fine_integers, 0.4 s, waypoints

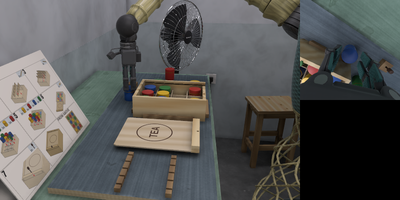R 768 -278 87, 0 0 -100, -6 -100 0, 57. Base. Camera 857 827 469, -14 -91 -38, -99 16 -1
76756,-27771,8721,31399,-899,10,5676,0,0,0

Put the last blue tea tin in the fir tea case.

76791,-27714,8476,31414,-828,22,5674,32,7,8
